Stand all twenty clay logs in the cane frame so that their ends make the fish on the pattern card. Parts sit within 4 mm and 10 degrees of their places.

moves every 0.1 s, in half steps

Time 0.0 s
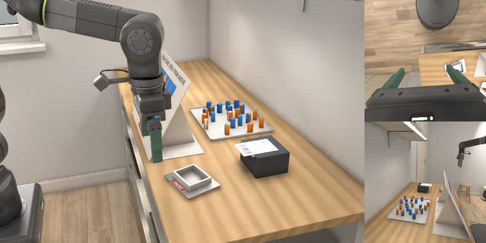C526 R479600421500600500473500596110e395508441

R497498501
R497494501
R499480502e500482500
R500464500e500464500
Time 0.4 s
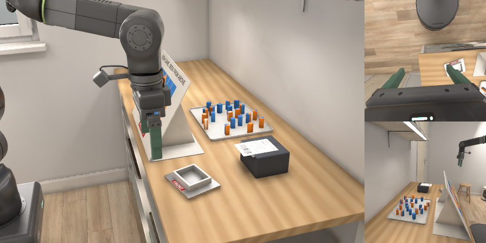C526 R479596421500600500473500596110e394506441

R498454499e500456500
R497454501e498458499
R499460502e500460500
R499474502e503468499
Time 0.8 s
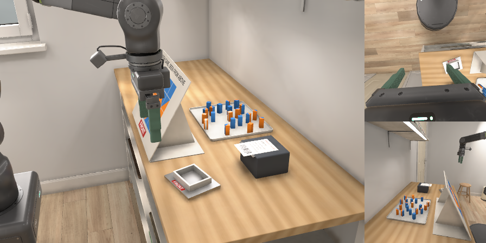C526 R479588421500600500473500596110e394497441

hold
hold
hold
hold
hold
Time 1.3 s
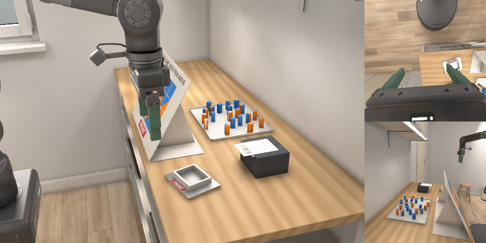C526 R479587421500600500473500596110e395495441

B501501500
B503507500
B507515500
B511523500
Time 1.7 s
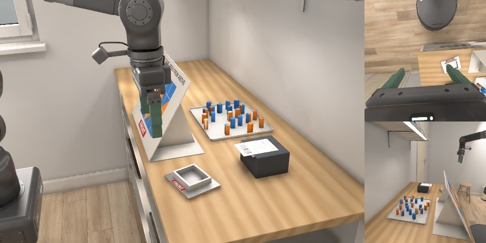C526 R480587426500600500473500596110e395495444

B514531500
R499500502 B518538500
B521544500
B523550500
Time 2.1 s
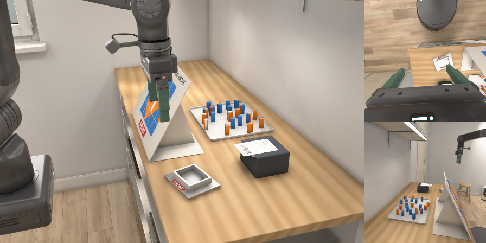C526 R483587445500600500473500596110e398495461

B525555500
B527558500
B529561500
B530562500
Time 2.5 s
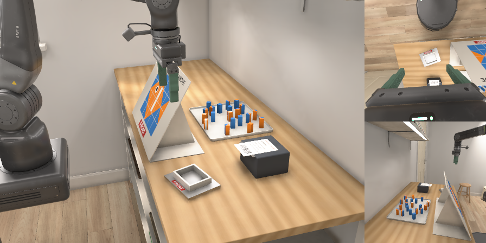C526 R487587473500600500473500596110e402495488

B530563500
B529562500
B528561500
B527558500
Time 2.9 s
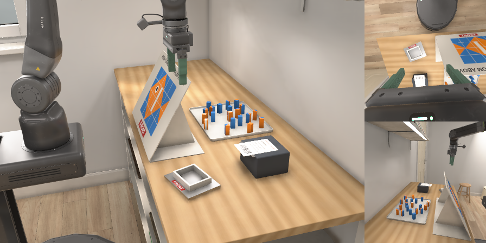C526 R492587502500600500473500596110e407495518

B525554500
B523548500
B520542500
B517536500
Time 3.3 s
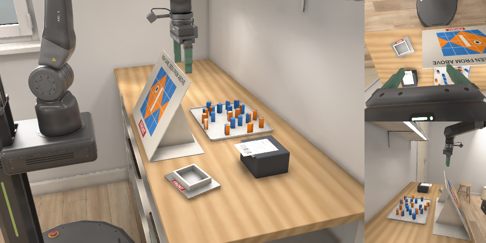C526 R496587525500600500473500596110e411495541

B514530500
B510522500
B506513500
B502505500
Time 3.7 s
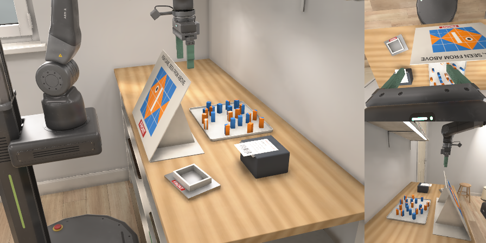C526 R497587534500600500473500596110e413495552

hold
hold
hold
hold
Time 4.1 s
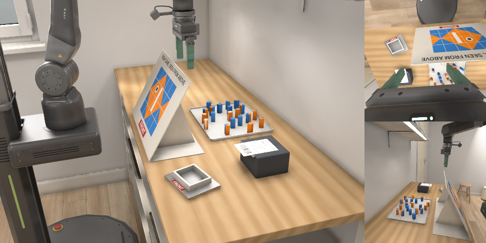C526 R497587533500600500473500596110e413495552

R510504510
R524512522500500500460
R545528538501502498460
R559544550500502496460
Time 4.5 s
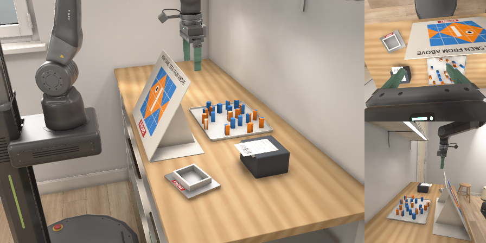C526 R504592539501600500474500596110e418497553

R567560557500504496500
R568568560501506494500
R564576558502508492460
R559580555503508490460
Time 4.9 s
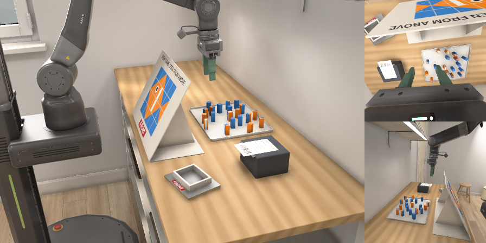C526 R519607552504600500478500598044e434503558

R555584553503508490471
R555584553503508490500
R554586552501508489500
R550584550501508489500
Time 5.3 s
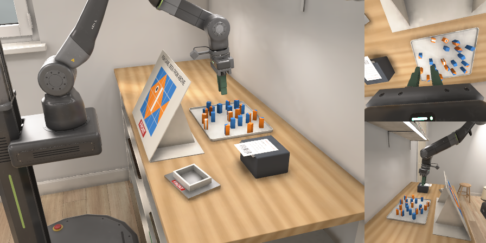C526 R531626563511599501484501599026e448512564

R542572544502506492500
R535558537502504492500
R526538528
R515522519501502498500
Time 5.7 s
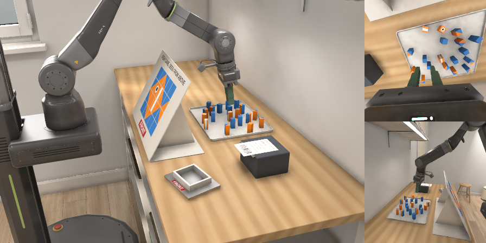C526 R539638570514599502487500599026e458520569

R506508510
hold
hold
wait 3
R496496498
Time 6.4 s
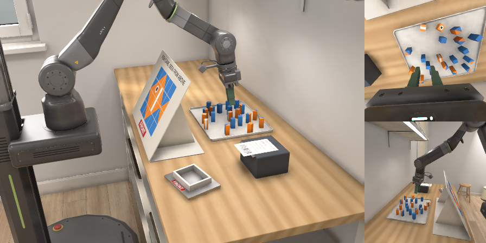C526 R539638571515599502487500599026e459521570

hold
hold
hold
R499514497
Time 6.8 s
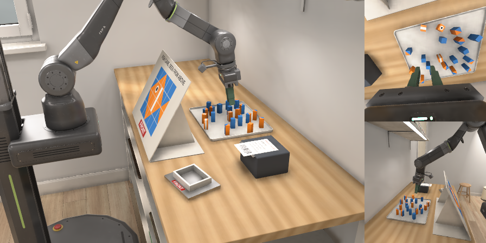C526 R539638571515599502487500599026e459521570

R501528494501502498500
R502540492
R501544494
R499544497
